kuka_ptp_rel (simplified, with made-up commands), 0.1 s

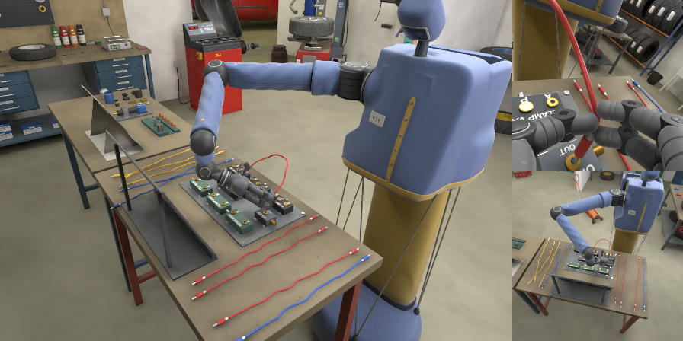R joints 90 54 -107 109 -58 59 86, 535 -158 99, -64 64 -41, 54 76 34, 0, tips 0 -11 158, 15 7 160, -15 6 158. Torso joints 691. Base. Camera 1208 610 830, -52 -68 -51, -80 61 1

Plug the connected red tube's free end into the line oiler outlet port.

PTP_REL {A1 -0.14, A2 -0.06, A3 0.00, A4 -0.03, A5 0.08, A6 -0.11, A7 -0.01}
